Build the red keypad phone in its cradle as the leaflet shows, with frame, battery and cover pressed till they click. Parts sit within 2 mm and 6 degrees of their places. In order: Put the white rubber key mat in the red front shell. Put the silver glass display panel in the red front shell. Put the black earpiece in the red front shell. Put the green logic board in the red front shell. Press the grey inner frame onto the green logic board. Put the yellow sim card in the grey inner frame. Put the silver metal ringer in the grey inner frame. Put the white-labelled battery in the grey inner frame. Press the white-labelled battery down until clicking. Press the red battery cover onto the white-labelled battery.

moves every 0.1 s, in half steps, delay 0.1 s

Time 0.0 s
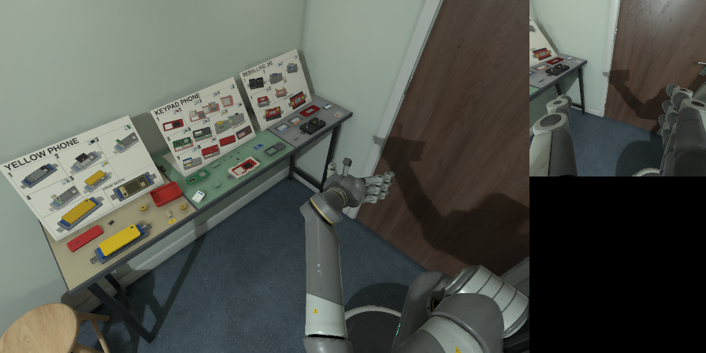C546 R574655402559529575581487442152t500408676i530590678m500590678r470590678e535652253

hold
Ri500503499r500503499
Ri500513494r500513494
Ri500520490r500520490
Ri500527483r500527483
Ri500521485r500521485
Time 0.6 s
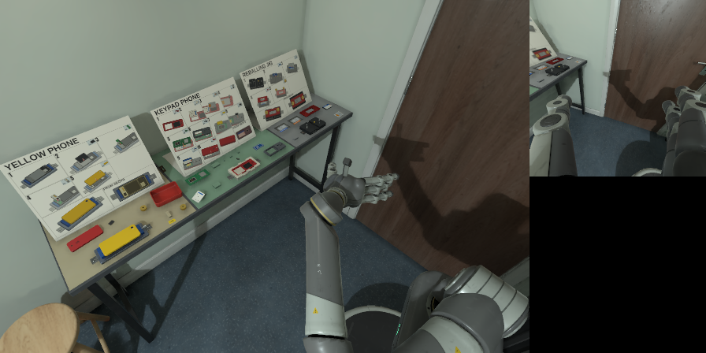C546 R574655402559529575581487442152t500408676i530606671m500590678r470606671e535652253

Ri500514489r500514489
Ri500507494r500507494
hold
Rt500501500m500499500
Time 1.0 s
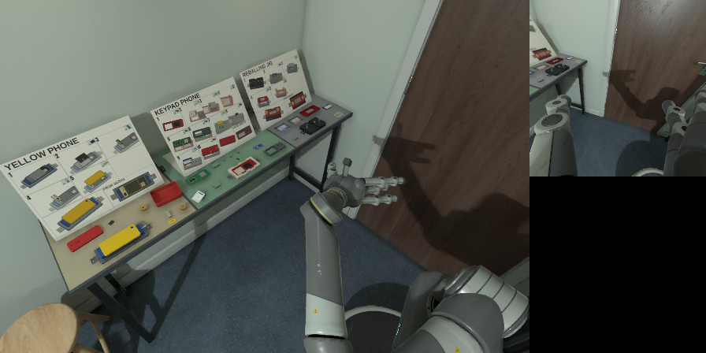C546 R574655402559529575581487442152t500407676i530624657m500590678r470624657e534652253

Rt500509500m500491500
R500498500t500512500m500488500
Rt500511499m500489499
Rt500509499m500490499
Rt500507500m500489500
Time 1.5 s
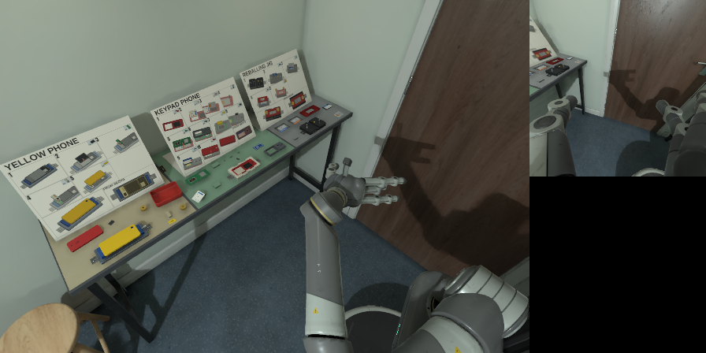C546 R574654402559529575581487442136t500419676i530625657m500578678r470625657e535652253

Rt500507500m500488500
Rt500507500m500488500
Rt500507500m500488500
Rt500508500m500488500
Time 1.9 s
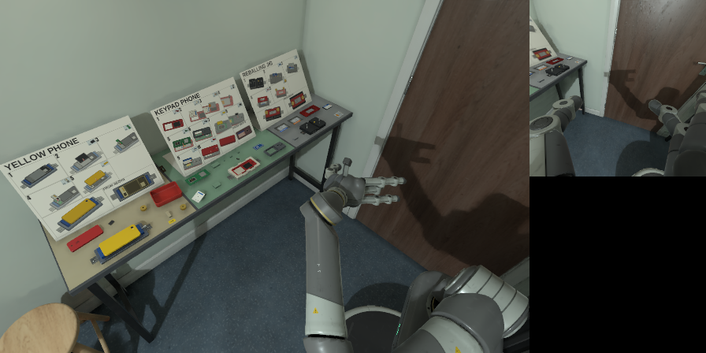C546 R574654402559529575581487442113t500427676i530625657m500564678r470625657e535652253

Rt500508499m500488500
Rt500509500m500488497
Rt500509500m500488491
Rt500510500m500487485
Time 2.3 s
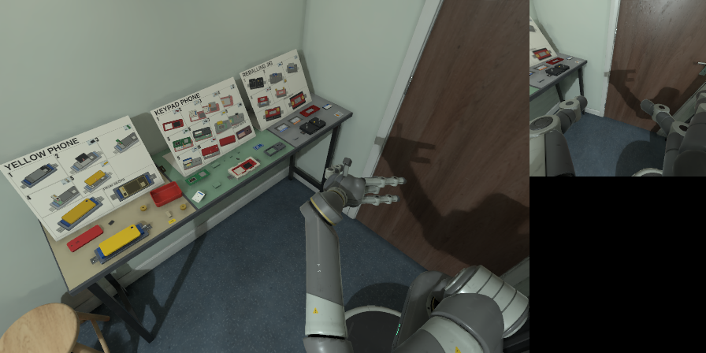C546 R574654402559529575581487442090t500436676i530625657m500549677r470625657e535652253

Rt500510500m500488486
Rt500510500m500496493
Rt500510495m500497496
Rt500512489m500498498
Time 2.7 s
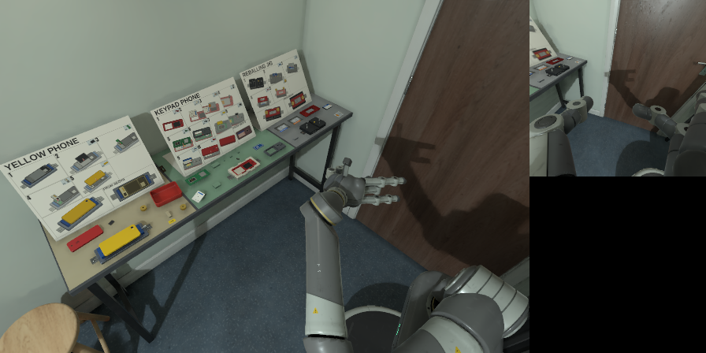C546 R574654402559529575581487442064t500447676i530625657m500533662r470625657e534652253

Rt500511485
Rt500512486
Rt500510496i500497502m500492497r500497502
Rt500497503i500501500m500499500r500501500
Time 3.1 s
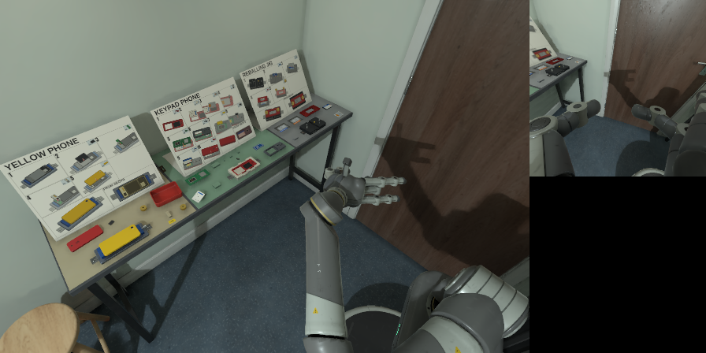C546 R574654402559529575581487442047t500462662i530625657m500532660r470625657e535652253

Rt500498499i500501499m500501501r500501499
Rt500500497
Rt500503496
Rt500502499i500499501m500494498r500499501
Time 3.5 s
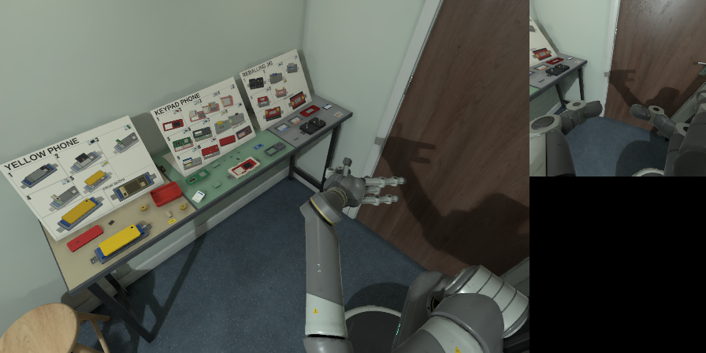C546 R574654402559529575581487442043t500465659i530624657m500531660r470624657e534652253

Rt500508498i500495504m500484493r500495504
Rt500504499i500500501m500498499r500500501
Rt500499500i500502499m500507503r500502499
Rt500497500
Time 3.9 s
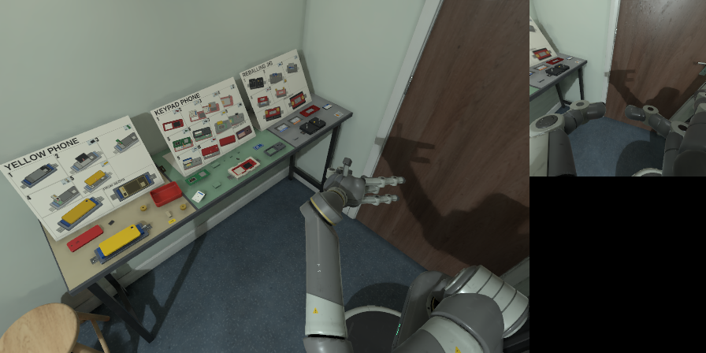C546 R574654402559529575581487442030t500470657i530623658m500523657r470623658e534652253

Rt500498501
Rt500499500
hold
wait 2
B501500499
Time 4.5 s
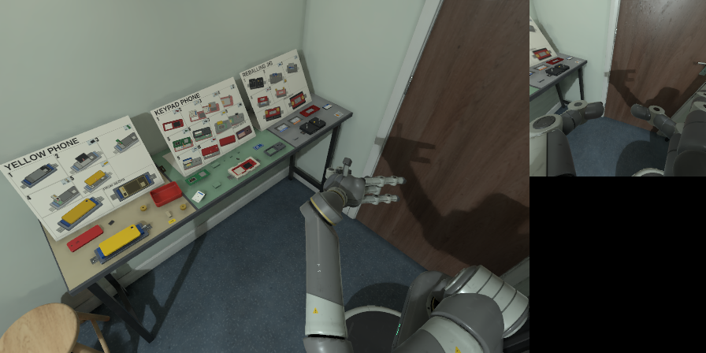C546 R574654402559529575581487442041t500467658i530624658m500531660r470624658e534652253

B506500493
B516500482
B528499471
R499502504 B538499460
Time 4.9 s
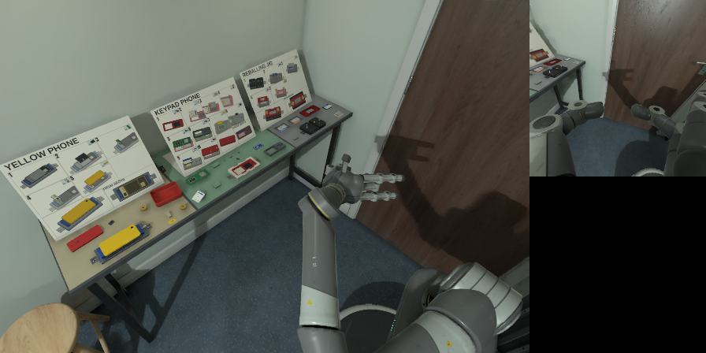C546 R574654406561529573579487439041t500467658i530624658m500531660r470624658e531652257

B546498452
B553497443
B558497438
B563496434
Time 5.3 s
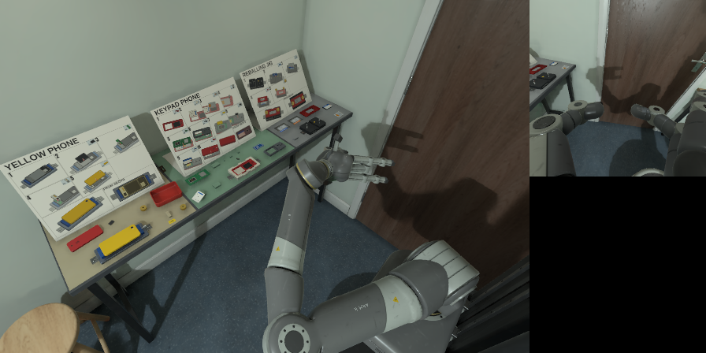C546 R576654427572529562568487428041t500467658i530624658m500531660r470624658e510652284

R502500501 B564496432
B564496433
B563496434
B559496439
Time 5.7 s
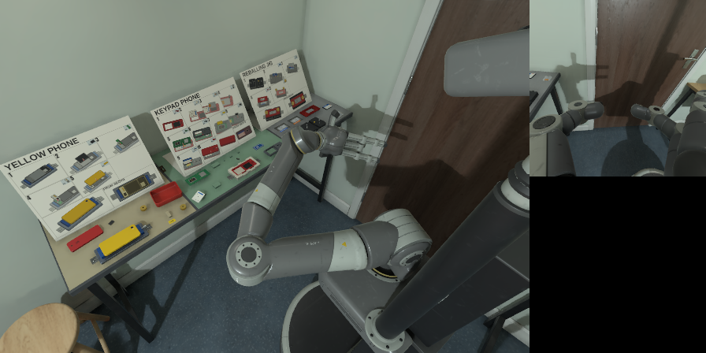C546 R583654454584529546551487415041t500467658i530624658m500531660r470624658e489652328

B553497445
B545498453
B537498461
B527499471
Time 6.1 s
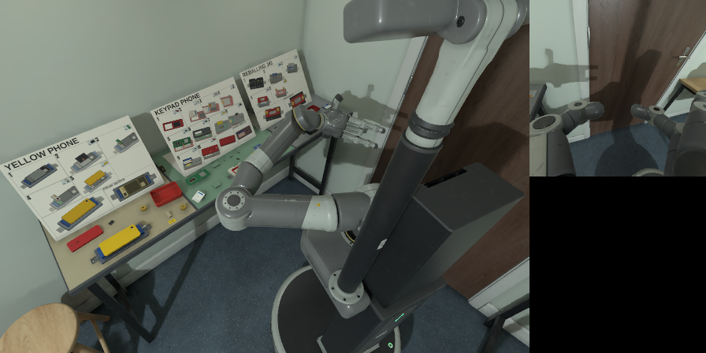C546 R592654474590529531536487408041t500467658i530624658m500531660r470624658e478652367

R498500499 B516499484
B508499495
B510499508
B522500524
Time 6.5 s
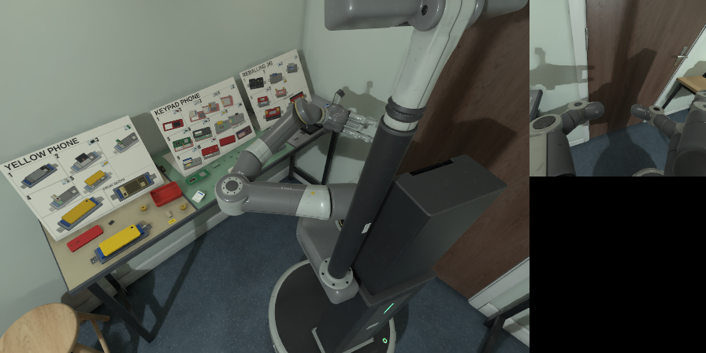C546 R594654479592529528532487406041t500467658i530624658m500531660r470624658e476652380

R497502505 B536501540
B547502552
R497500501 B554502560
B556503563
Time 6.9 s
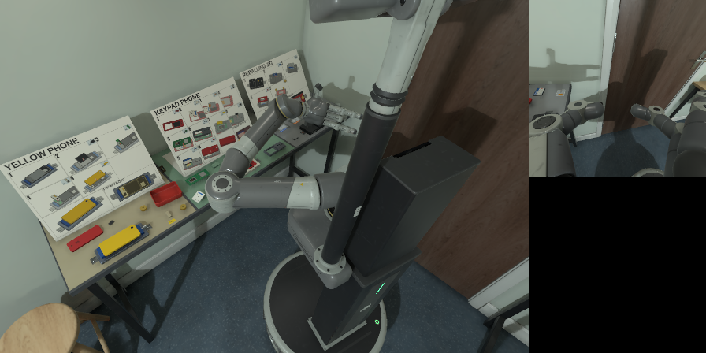C546 R572654496587529539544487411041t500467658i530624658m500531660r470624658e469652383

B555503562
B549503555
B539502544
B526501528
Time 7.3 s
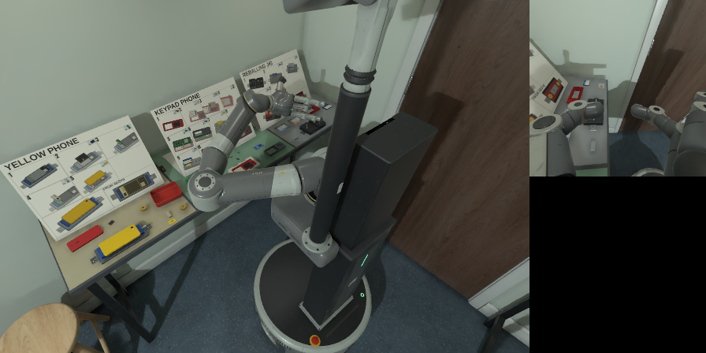C546 R538655514579529554559487420041t500467658i530624658m500531660r470624658e456653384

R504498498 B512501513
R504498501
R506498499
hold
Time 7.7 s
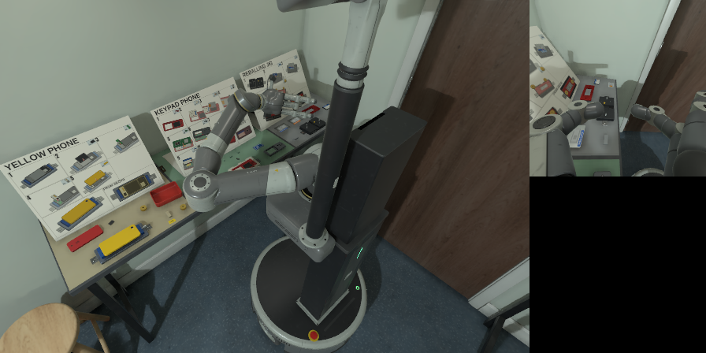C546 R531654517577529556562487422041t500467658i530624658m500531660r470624658e452652384

hold
hold
hold
hold
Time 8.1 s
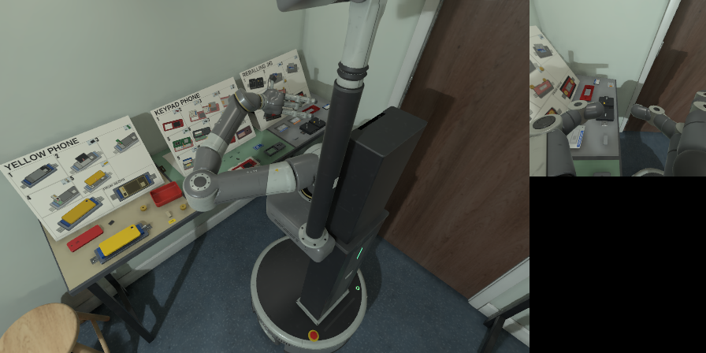C546 R531654517577529556562487422041t500467658i530624658m500531660r470624658e452652384

R498510499499500502500 B500500500
R498522496497498505500
R490526490493496510500
R478526480490496515500
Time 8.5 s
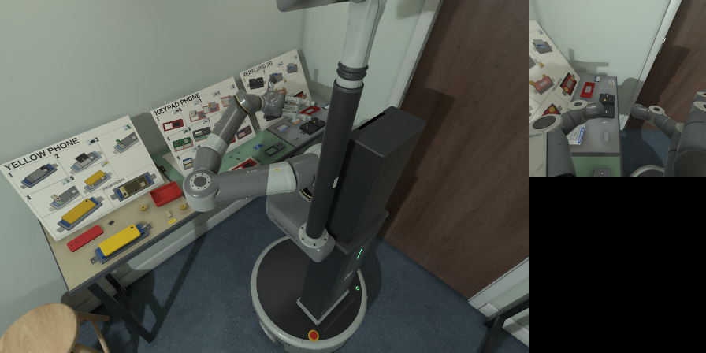C546 R531658516576532556563487423041t500467658i530624658m500531660r470624658e453652383

R462526467486494520500
R451526454484492523500
R443522446480494525500
R436520441477494526500
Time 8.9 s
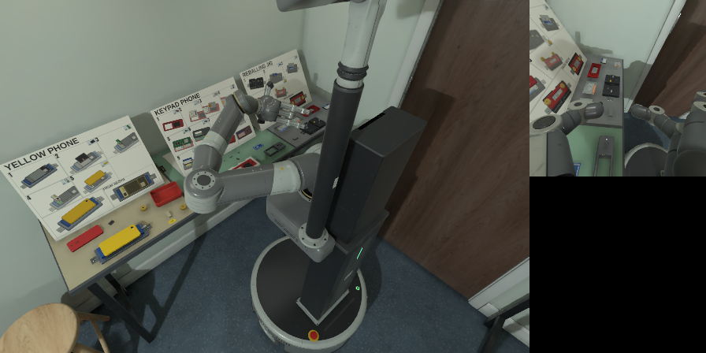C546 R521664508567549556568489428041t500467658i530624658m500531660r470624658e457641374

R430520439477494526500
R430518437477496526500
R431516438477496526500
R430514439479496524500
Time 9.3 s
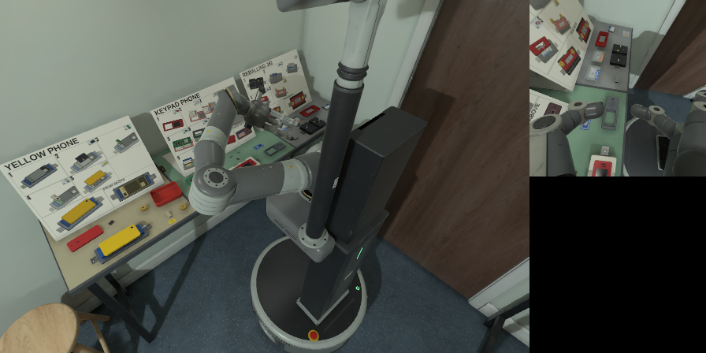C546 R505669493553569549573491433041t500467658i530624658m500531660r470624658e466626362

R431514438479496524500
R431514438479494524500
R430514439479494527500
R430516439479494527500
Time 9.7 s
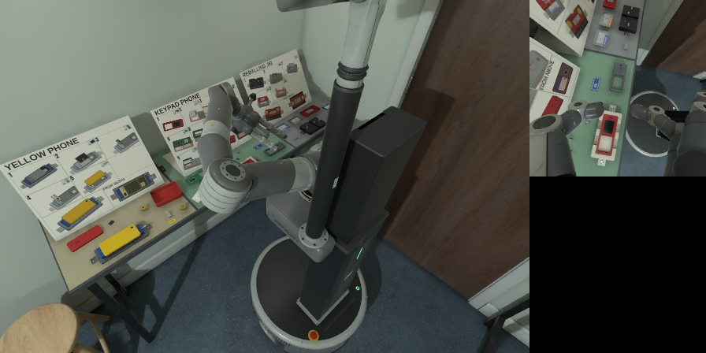C546 R490672479537584540578495437041t500467658i530624658m500531660r470624658e476614355

R433518439481492528500
R434518440481492531500
R443518446481492531500
R445518452483492532500
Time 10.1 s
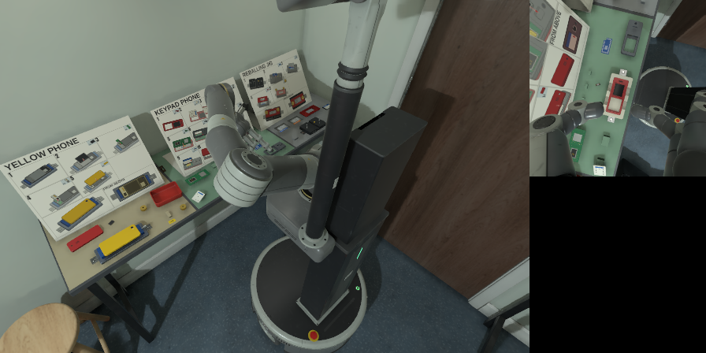C546 R474676465516594529581504442041t500467658i530624658m500531660r470624658e487603350

R452518457486492531500
R459520462487492530500
R467520470488492528500
R476520479489494526500e519476508
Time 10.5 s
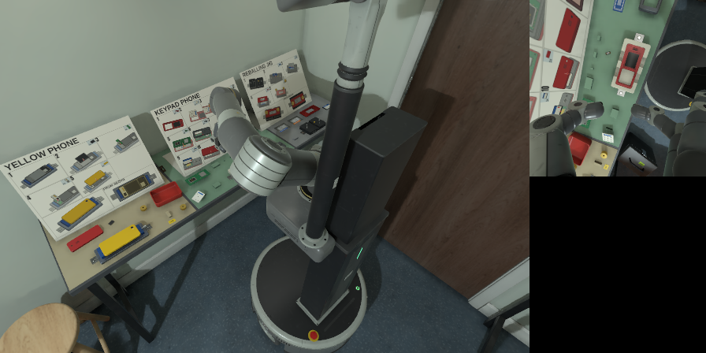C546 R464681456493598519582517446041t500467658i530624658m500531660r470624658e496594350

R484522484491494523500e505490506
R488524489493494517500e497496508
R493522495495496511500e494494508
R498518499498498506500
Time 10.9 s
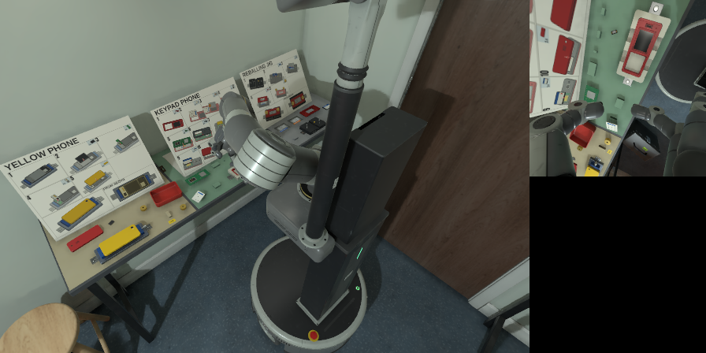C546 R460686452478597513581525448041t500467658i530624658m500531660r470624658e498591351

R500510500499500504500
hold
hold
hold
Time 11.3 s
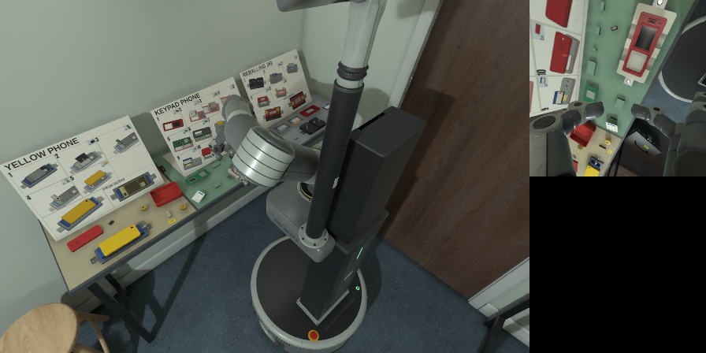C546 R460688452475596512581527448041t500467658i530624658m500531660r470624658e498591352

hold
Re492512494
Re477532487
Re468548480
Re466554482
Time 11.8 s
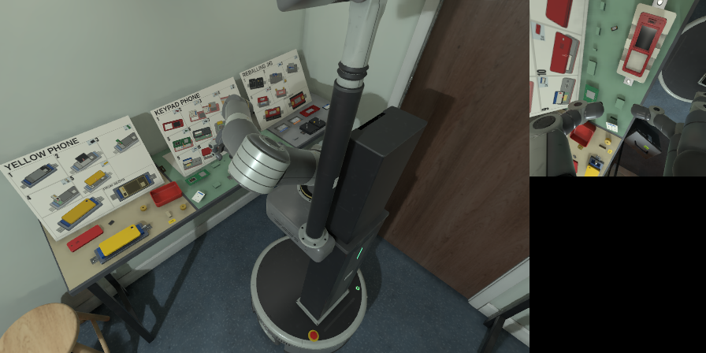C546 R460688452475596512581527448041t500467658i530624658m500531660r470624658e496594351

Re467554484
Re466554489
Re467554492
Re470554494
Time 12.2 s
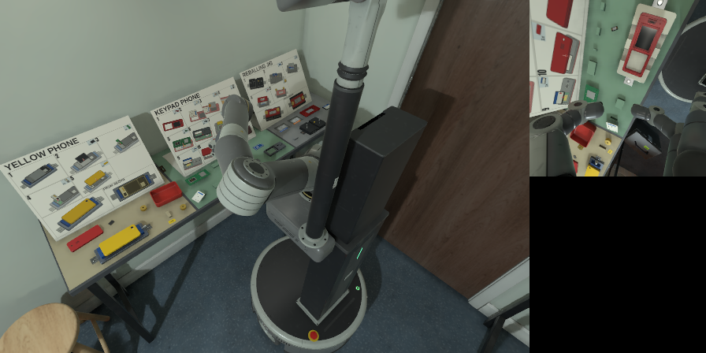C546 R460688452476596512581527448041t500467658i530624658m500531660r470624658e488606347

Re471554497
Re472552498
Re473552501
Re473554503
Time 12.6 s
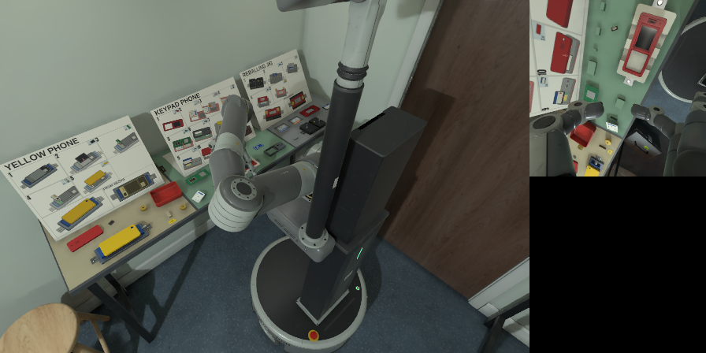C546 R460688452476596512581527448041t500467658i530624658m500531660r470624658e482619345

Re475554505
Re475552507
Re477550508
Re480548508
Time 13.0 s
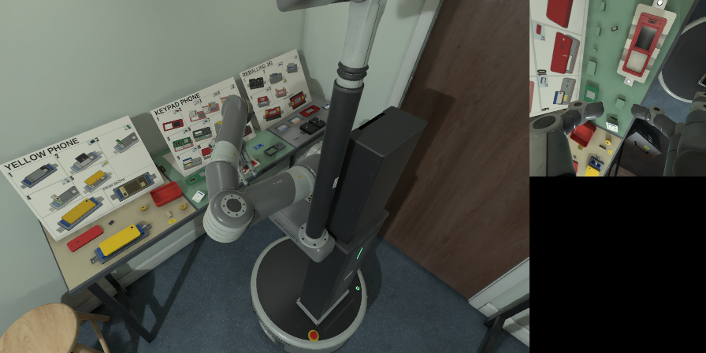C546 R460688452476596512581527448041t500467658i530624658m500531660r470624658e477631345

Re480548511
Re481548514
Re483544515
Re484540516
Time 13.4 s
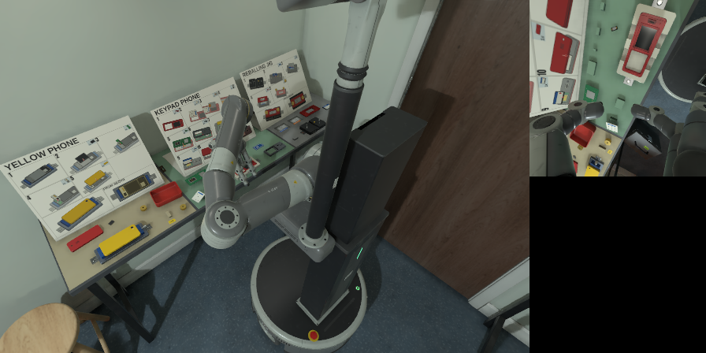C546 R460688452476596513581527448041t500467658i530624658m500531660r470624658e472643347

R498498499e488534514
R495494494e495526504
R484492484499500502500e507512490
R472498471498500506500e521502476
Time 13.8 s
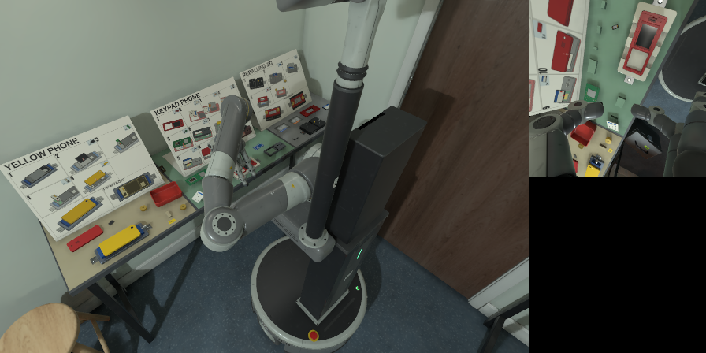C546 R459687451475596513581527448041t500467658i530624658m500531660r470624658e470651349

R460506460496502509500e533500460
R448510449495502511500e542498454
R439516443495500507500e542504456
R439522441496500492500e537508465
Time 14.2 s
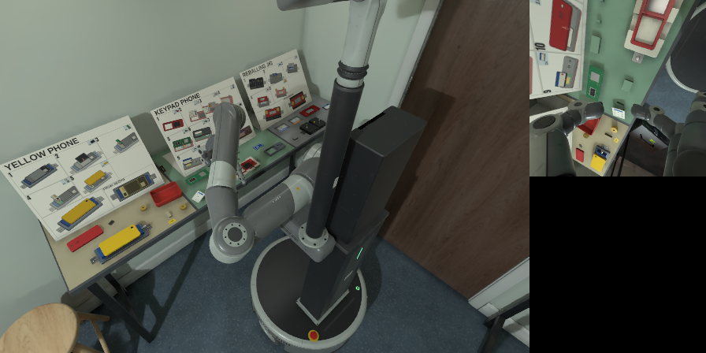C546 R448688441470595510578531446041t500467658i530624658m500531660r470624658e477651341

R442524447498502479500e523506477
R454522461501502471500e510510490
R464520471502502470500
R474520477504502469500
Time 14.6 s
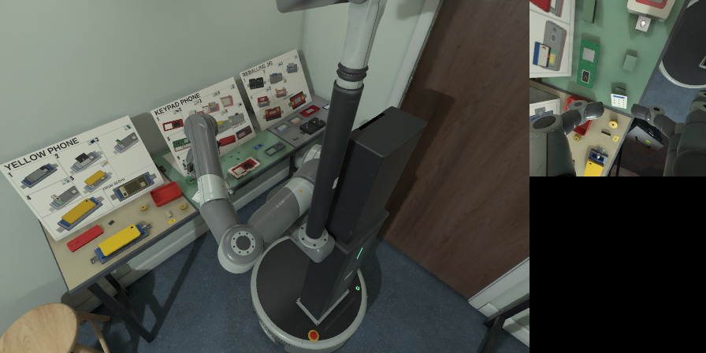C546 R437694431487599510582517445041t500467658i530624658m500531660r470624658e483654336

R480522484504502469500
R484524489505502472500
R488524492504502476500
R493526495504502481500
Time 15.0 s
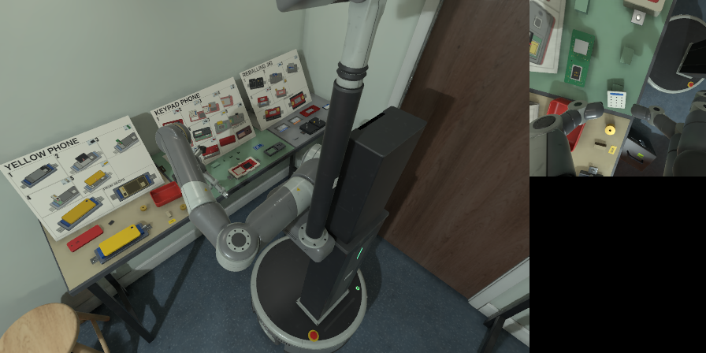C546 R433699427510599514582500443041t500467658i530624658m500531660r470624658e481654338

R495526497505500486500
R497524498503500492500
R501518498
R502508501
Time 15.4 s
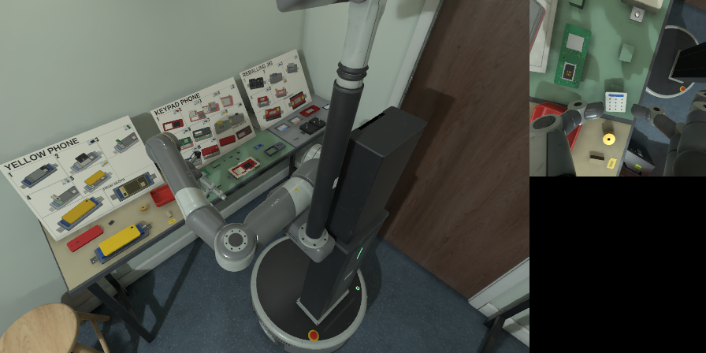C546 R432704427519597516582493443041t500467658i530624658m500531660r470624658e479657339

R500502500
hold
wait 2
R500508500501500498500e498510503
R500516500e498516503
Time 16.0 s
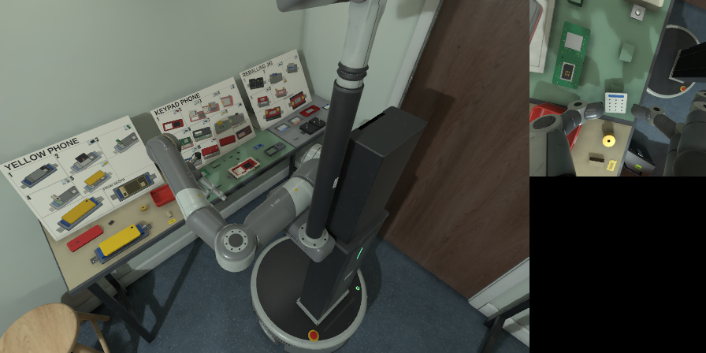C546 R433705427519597516582494443041t500467658i530624658m500531660r470624658e480657339

R500516500e502514501
R500512500
R502512501
R500512500
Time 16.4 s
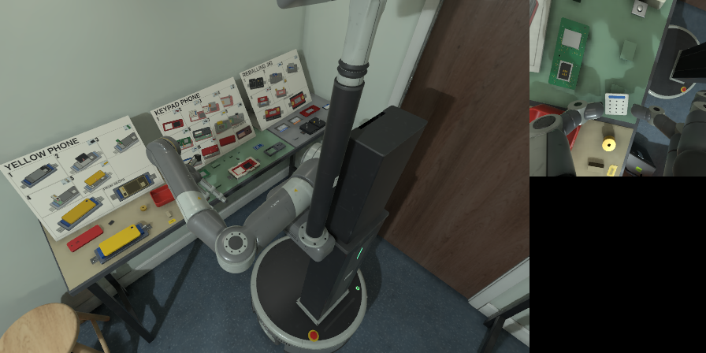C546 R432708427520597517582493443041t500467658i530624658m500531660r470624658e480660340

hold
R500500500
Rt500506500m500496500
Rm500495500
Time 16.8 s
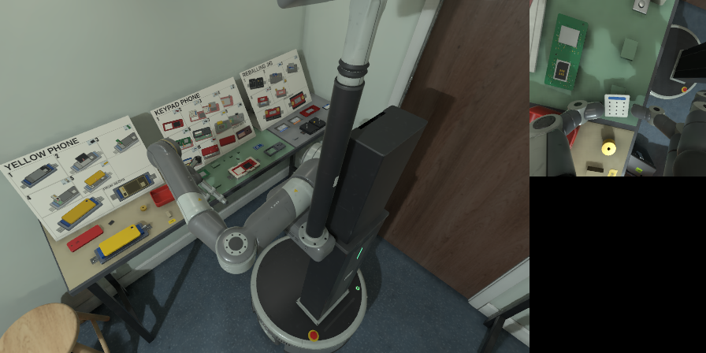C546 R432710427520597517582493443041t500467658i530624658m500531660r470624658e480661339

Rm500495500
Rt500503500m500496500
Rt500498500m500499499
Rt500500499i500499501m500496498r500499501
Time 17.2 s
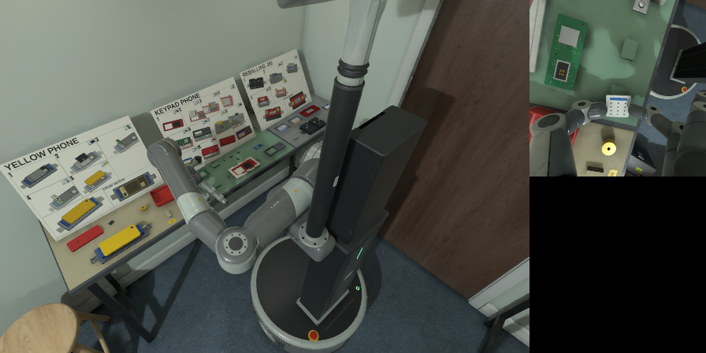C546 R432710427520597517582493443031t500472658i530624658m500526661r470624658e480661340

Rt500501499i500494505m500495498r500494505
Rt500503499i500491507m500495498r500491507
Ri500491507r500491507
Ri500492506r500492506
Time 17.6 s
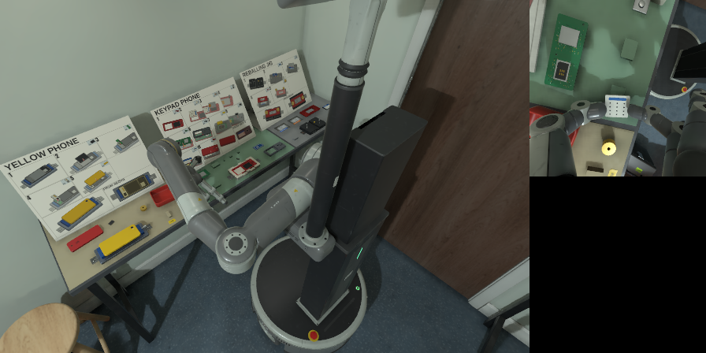C546 R432710427520597517582493443031t500471658i530617663m500525660r470617663e480661340

Ri500492505r500492505
R500498500i500493505r500493505
R502490501i500494504r500494504
R502478501i500494503r500494503
